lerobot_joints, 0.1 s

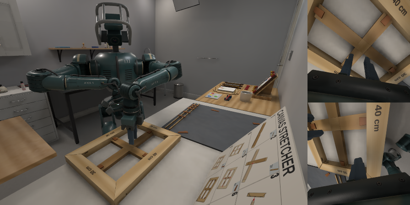R joints 89 22 -96 117 70 -70 140, 385 29 67, 23 27 -93, -61 -71 -36, 0. L joints 94 12 -101 70 97 -82 -58, 535 34 66, 0 0 -100, -90 43 0, 30. Torso joints 304. Base. Camera 1053 -10 422, -91 23 -35, 25 97 0
{"right_j1.pos": 88.8, "right_j2.pos": 21.8, "right_j3.pos": -96.3, "right_j4.pos": 117.1, "right_j5.pos": 70.0, "right_j6.pos": -70.5, "right_j7.pos": 139.7, "right_grip.pos": 0, "left_j1.pos": 93.9, "left_j2.pos": 11.7, "left_j3.pos": -101.3, "left_j4.pos": 69.6, "left_j5.pos": 97.4, "left_j6.pos": -81.5, "left_j7.pos": -58.2, "left_grip.pos": 27, "t1.pos": 304.5, "forward.pos": 0.0, "left.pos": 0.0, "turn_left.pos": 0.0}

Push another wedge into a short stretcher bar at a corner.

{"right_j1.pos": 88.8, "right_j2.pos": 21.8, "right_j3.pos": -96.3, "right_j4.pos": 117.2, "right_j5.pos": 69.9, "right_j6.pos": -70.5, "right_j7.pos": 139.8, "right_grip.pos": 0, "left_j1.pos": 93.9, "left_j2.pos": 11.7, "left_j3.pos": -101.3, "left_j4.pos": 69.8, "left_j5.pos": 97.4, "left_j6.pos": -81.5, "left_j7.pos": -58.1, "left_grip.pos": 27, "t1.pos": 304.5, "forward.pos": -4.0, "left.pos": 30.2, "turn_left.pos": 5.7}
